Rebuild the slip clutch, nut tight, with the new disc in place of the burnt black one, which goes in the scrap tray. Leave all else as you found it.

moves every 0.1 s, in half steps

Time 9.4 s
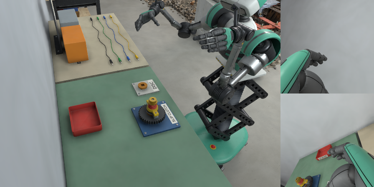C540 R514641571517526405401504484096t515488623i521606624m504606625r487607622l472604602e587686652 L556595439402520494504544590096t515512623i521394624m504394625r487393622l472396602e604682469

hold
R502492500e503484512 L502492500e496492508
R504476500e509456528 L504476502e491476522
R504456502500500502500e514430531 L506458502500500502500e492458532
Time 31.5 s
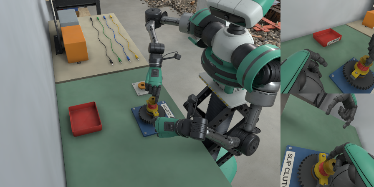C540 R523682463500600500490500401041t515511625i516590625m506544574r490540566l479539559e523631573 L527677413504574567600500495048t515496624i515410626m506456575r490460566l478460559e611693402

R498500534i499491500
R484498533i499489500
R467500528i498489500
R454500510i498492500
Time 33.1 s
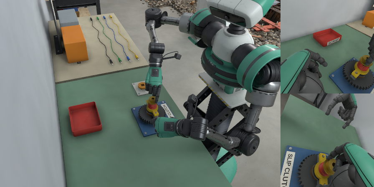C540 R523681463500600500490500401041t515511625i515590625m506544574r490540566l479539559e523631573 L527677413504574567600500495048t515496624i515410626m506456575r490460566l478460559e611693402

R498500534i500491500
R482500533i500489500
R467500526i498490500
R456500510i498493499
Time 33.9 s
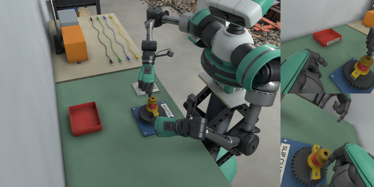C540 R514681467500600500490500401031t515511625i515570624m506544574r490540566l479539559e524630575 L526677413504574567600500494048t515496624i515410626m506456575r490460566l478460559e611693402

R510500463i498514501
R522500469i499515500
R533500476i500514500
R527500489i502507500
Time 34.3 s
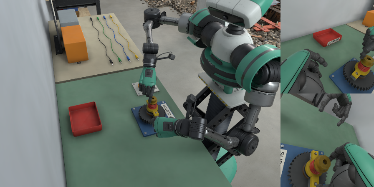C540 R516681460500600500489500401039t515511625i512587625m506544574r490540566l479539559e521630570 L526677413504574567600500495048t515496624i515410626m506456575r490460566l478460559e611693402

R514500497i503501500
Ri501496500
Ri500494500
Ri500494501
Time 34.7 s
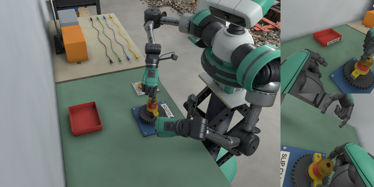C540 R518681460500600500490500401039t515511625i515587625m506544574r490540566l479539559e521630569 L527677413504574567600500495048t515496624i515410626m506456575r490460566l478460559e611693402

Ri500494501
R506498502i500493501
R516498505i500493500
R525498513
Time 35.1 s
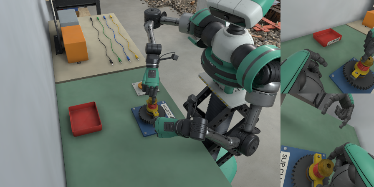C540 R519681460500600500490500401039t515511625i514586626m506544574r490540566l479539559e521630570 L526677412504574567600500495048t515496624i515410626m506456575r490460566l478460559e611693402

R525500523i501491500
R518500531i502489500
R506498538i501488499
R490500539i500487499
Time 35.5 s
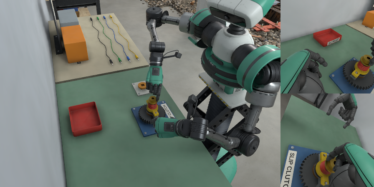C540 R523681465500600500490500400037t515511625i517583626m506544574r490540566l479539559e524630575 L527677412504574567600500495048t515496624i515410626m506456575r490460566l478460559e611693402

R474500531i499491499
R463500518
R462498498i499503500
R469498484i499507501
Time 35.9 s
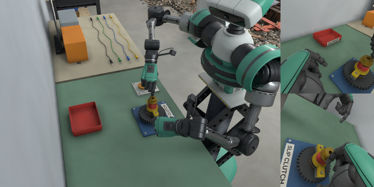C540 R516681469500600500490500401033t515511625i515575625m506544574r490540566l479539559e526630578 L526677413504574567600500495048t515496624i515410626m506456575r490460566l478460559e611693402

R479498473i499508501
R490500466i499511501e480496471
R504500464i500513501e480494469
R518500467i500513500
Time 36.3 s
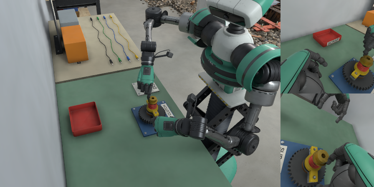C540 R513680463500600500489500401034t515511625i514578626m506544574r490540566l479539559e522630572 L526677413504574567600500494048t515496624i515410626m506456575r490460566l478460559e611692402

R531500474i501511500
R535498486i502505500
R534498500i503501500
R529500511i501496500
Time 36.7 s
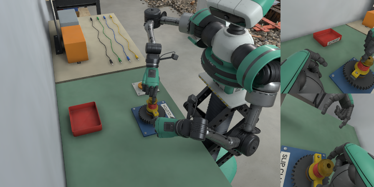C540 R520680460500600500490500401040t515511625i515589626m506544574r490540566l479539559e521630570 L527677412504574567600500495048t515496624i515410626m506456575r490460566l478460559e611693402

R523500521i500493500
R515500527i499493500
R504500534i499491500
R490500537i499489500
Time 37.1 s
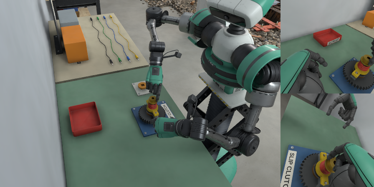C540 R523680465500600500490500400040t515511625i516589625m506544574r490540566l479539559e524630575 L527677412504574567600500495048t515496624i515410626m506456575r490460566l478460559e611693402

R474500533i498488500
R459500520i498491499
R458500500i498498500
R467500482i500503500
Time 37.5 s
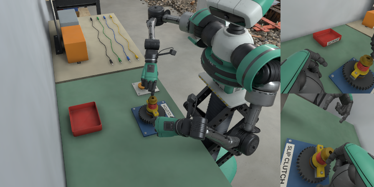C540 R516680469500600500490500401033t515511625i515576625m506544574r490540566l479539559e526630578 L526677413504574567600500495048t515496624i515410626m506456575r490460566l478460559e611693402

R478500471i499505500
R492500466i500507500
R506500466i500509500e480494469
R517500471
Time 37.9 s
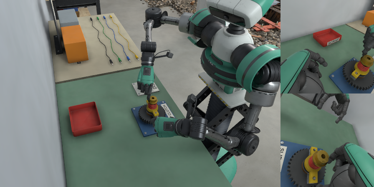C540 R513681463500600500489500401036t515511625i513581625m506544574r490540566l479539559e522630572 L526677413504574567600500495048t515496624i515410626m506456575r490460566l478460559e611693402

R529500478i502504501
R525498481i502500501
R511498471
R499500472i501497500
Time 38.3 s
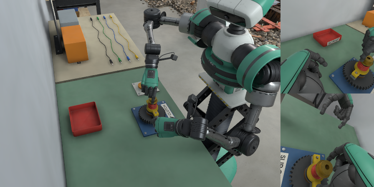C540 R518680458500600500490500401038t515511625i515585626m506544574r490540566l479539559e519630567 L527677413504574567600500495048t515496624i515410626m506456575r490460566l478460559e611693402

R497500484i500497500
hold
hold
hold
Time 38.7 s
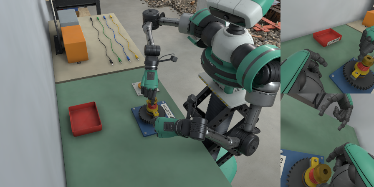C540 R517680455500600500490500401037t515511625i515582626m506544574r490540566l479539559e519630565 L527677413504574567600500495048t515496624i515410626m506456575r490460566l478460559e611693402

hold
R500500498500488500500t500502500i500498500
R502500496500476500500t500504500i500496500
R502500498498482500500
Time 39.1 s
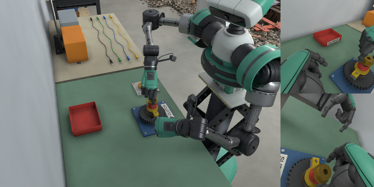C540 R517681455500600500498500400035t515513625i515581626m506544574r490540566l479539559e518630564 L527677413504574567600500495048t515496624i515410626m506456575r490460566l478460559e611693402

R500500500t500504500i500495500
Rt500504500i500495500
Rt500504500i500494500
Rt500504500i500494500
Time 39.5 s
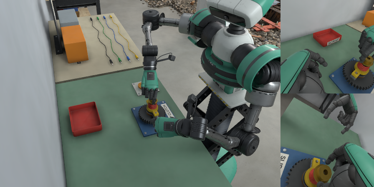C540 R517681455500600499501499400027t515517625i515575626m506544574r490540566l479539559e518631565 L527677413504574567600500495048t515496624i515410626m506456575r490460566l478460559e611693402

Rt500504500i500494500
Rt500504500i500494500
Rt500505500i500493500
Rt500500499i500496500
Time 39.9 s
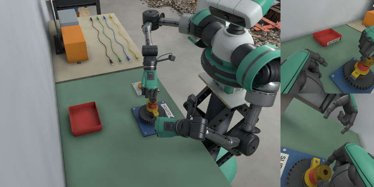C540 R517681455500600499501499400020t515521625i515569626m506544574r490540566l479539559e518631565 L527677413504574567600500495048t515496624i515410626m506456575r490460566l478460559e611693402

Rt500506499i500492498m500500499
Rt501513497i502486496m500500497r500500497l500500497
Rt501519496i502482494l501500497
Rm500500497r500500497
Rt501519496i502482495m500500497r500500497l501501498
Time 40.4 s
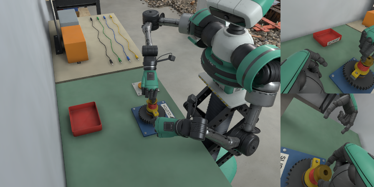C540 R517681455500600499501499400019t515522624i515567625m506544571r490540563l479539556e518631565 L527677413504574567600500495048t515496624i515410626m506456575r490460566l478460559e611693402

Rm500500497r500500497l501500498
Rm500500497l500500498
R500498500500494500500m500500497r500500497l500500498 Lt500499500i500501500
R500498500502460500500
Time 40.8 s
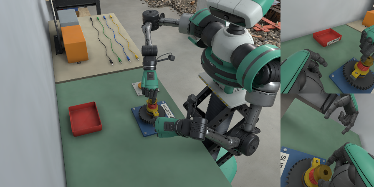C540 R517681455500600500506500400018t515522624i515568626m507544567r490540560l479540554e518631564 L527677413504574567600500495047t515496624i515411626m506456575r490460566l478460559e611693402

R500498502500426500500i503481494m500500497r500501497l500501498
R500498502498410500500
R500496500498412500500m500500497l500501498e483514447
R500490500498444498500t501517496m500501498r499501498
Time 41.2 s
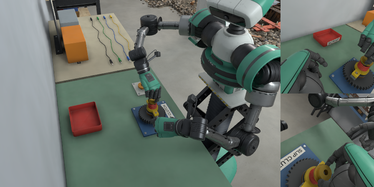C540 R518680455500600500562500422018t515522624i515567626m507544564r491541557l479541552e516634556 L526677413504574567600500495046t515495624i515411626m506456575r490460566l478460559e611693402

R498484502500480498500
R493476510500500500500
R483470519500508502500
R466478538500520500500r500502499l500501500
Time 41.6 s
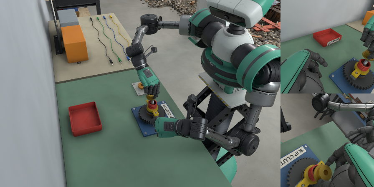C540 R516676457500600499563500422019t515522624i515567626m507545563r490542556l478541551e516633556 L527677413504574567600500495046t515495624i515411626m506456575r490460566l478460559e611693402

R449488557502530500500t500512497i502486496m500500499
R439496567502534500500t500514497i503485496
R437500567500534500500t500517496i503483495e529490563 L500500504
R441508563500536500500t501519496i503482495e529492555 L497502514
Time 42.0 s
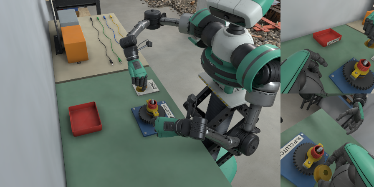C540 R503675470500600499543499410019t514521624i515567626m507545562r490543555l478542551e521632569 L526677413504574567600500495046t515495624i515411626m506456575r490460566l478460559e611693402

R447518557500538500500e531498550 L492506532
R460538544500536500500e528506543 L481514561
R472556534500536500500e524510533 L475518587
R477566527502536500500 L473520598e499512526
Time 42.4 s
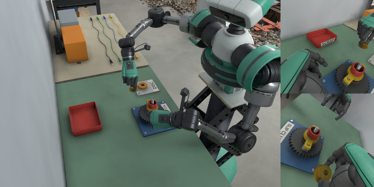C540 R493685481500600499513499401019t514522624i515567626m507545562r490543555l478542551e527633579 L522680428504574567600500494046t515495624i515411626m506456575r490460566l478460559e610695407

R479566523500536502500 L473520598498500502500e503506514
R483568519500534502500 L477526589e503506518
R487568515500530500500 L484528577e505504512
R492568508500524500500 L491532559e514502499
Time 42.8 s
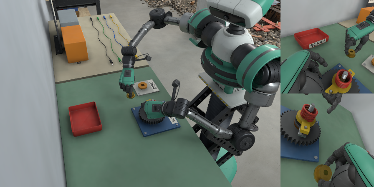C540 R489700485500600499489499401019t514522624i515567626m507545562r490543555l478542551e530635582 L517686446504575566600500494046t515495624i515411626m506456575r490460566l478460559e610696410

R498566504500518500500 L498536542e520502499
R500554500500512502500 L502536534
R500540500500508502500 L504534532
R502524500t503518496 L503526524
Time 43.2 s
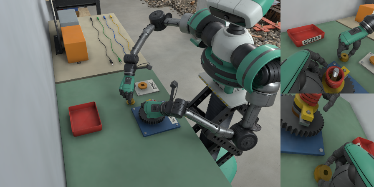C540 R489711485500600499481499402019t514522624i515567626m507545562r490543555l478542551e530639582 L517694453504575566600500494046t515495624i515411626m506456575r490460566l478460559e614697412

R502510500 L503516514
L500508506
hold
hold
hold
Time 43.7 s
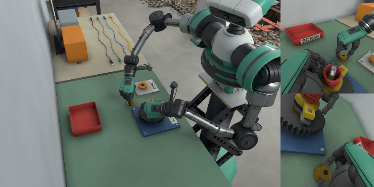C540 R489712485500600499481499402019t515522624i515567626m507545562r490543555l478542551e530639581 L517695455504575566600500494046t515495624i515411626m506456575r490460566l478460559e615697413

R500498500500502500500t501509499i501491498 L502500502t500494500i500504500
Rt499500500i500499500 L504500504502500498500
Rt500499500i500501500 Li500504500
Rt500499500i500502500 Lt500495500i500504500
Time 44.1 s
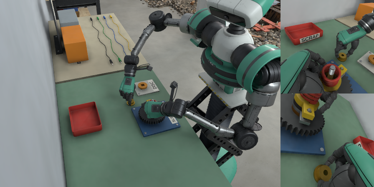C540 R489712485500600499480499402022t514520625i515569626m507545562r490543555l478542551e530639581 L518695455504574567600500494039t515490624i515415626m506456575r490460566l478460559e616697413

Rt500498500i500502500 Li500504500
Rt500498500i500502500 L500500500t500496500i500504500
Rt500493500i500509500m500499504r500498504l501498502 Lt500496500i500505500
Rt500488500i500514500m500499506l500499503 Lt500501500i500505500
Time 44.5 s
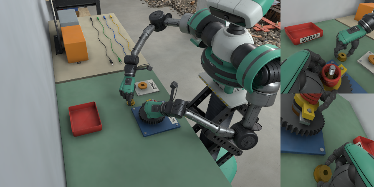C540 R489712485500600499480499402026t514518625i515572626m507545563r490543556l478542551e530639581 L518695455504574567600500494034t515487624i515420626m506456575r490460566l478460559e616697413

Rt501484499i500517499r500498507l501498506 Li500505500
Rt501490499m500500506r500500504l500499503 Li500501500
Rm500500506r500500503 Lt500491500i500508499m500500499r500500499l501500499
Ri500502500r500500502l500500502 Lt501482498i501516497m500500497r500500497l500500498
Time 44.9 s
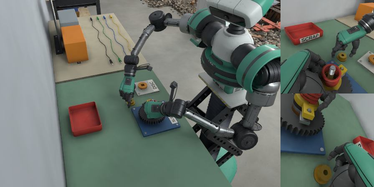C540 R489712485500600499480499402047t515504624i515589625m507544572r490541562l478540556e530639581 L518695455504574567600500494032t515486624i515423625m506456574r490460566l479460559e616697413

Rm500500503r500500502 Lt501475496i502523495l501500497
Rr500500502 Lm500500497r500500497
R500500500r500500502l500500502 Lt502476495i503524494m500500497r500500497l501499498
Lm500500497r500500497l500500498
Rr500499501l501500501 Lm500500497r500500497l500500498
Rr500499501l501499501 Lt501476495m500500497r500500497l500500498
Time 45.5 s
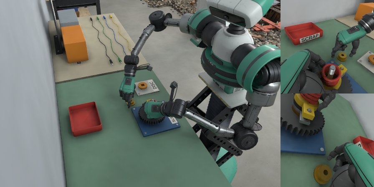C540 R489712485500600499480499402048t515504624i515589625m507544574r490541566l478540559e530639581 L518695455504574567600500494030t515485624i515424625m507456568r490460560l479460555e616697413

R500498500t500501501 L500498500
R500490500 L500494500m500500497r500499497l500499498
R500480500 L500486500
R504466498500502498500 L500470500t502476495m500500497l500499498
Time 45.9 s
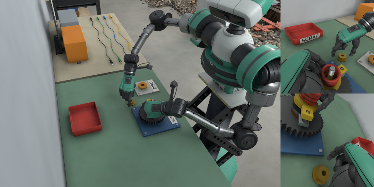C540 R489709485500600499480499402047t515505625i515589625m507544574r490540566l479539560e530639582 L518694455504574567600499494030t514485624i515424625m507456565r490459557l478459552e615697413

R506454494498506494500 L500454500
R511450487493514488500 L500438498t503476495m500499498r500499499
R517452481491520482500 L502430494
R519454479489524481500 L507436476
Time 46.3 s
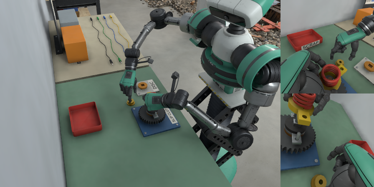C540 R492699481509599493469496405047t515505625i515589625m507544574r490540566l479539560e531636583 L518681454504574567600500494030t514485624i515424625m507455563r490459556l478459551e609696411

R521454477489524479500 L510452453t504476495r499498499
R523456475487524479500 L516474429e505492474
R523456475487526479500 L521492407e521494471
R523456477489526479500 L525500399e526494469
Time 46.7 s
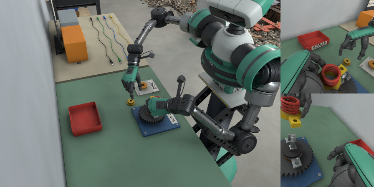C540 R498689476522596481450494413047t515505625i515589625m507544574r490540566l479539560e532635584 L522677437504574567600500495030t515485624i515424625m507455563r490457556l478459551e610694406

R523456477489526479500 L525502399
R523456477487526477500 L523502403
R523458477487524477500 L519500411
R523460477489524479500 L515500433
